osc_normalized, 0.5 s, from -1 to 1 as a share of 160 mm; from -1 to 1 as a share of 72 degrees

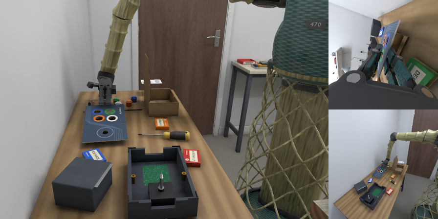R 574 -686 76, 63 74 -26, -17 -20 -97, 16. Base. Camera 1232 181 495, -72 -58 -38, -64 77 3

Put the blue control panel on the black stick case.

[0.001, 0.008, 0.011, 0.002, 0.001, 0.006, 1.00, 0.000, 0.000, 0.000]
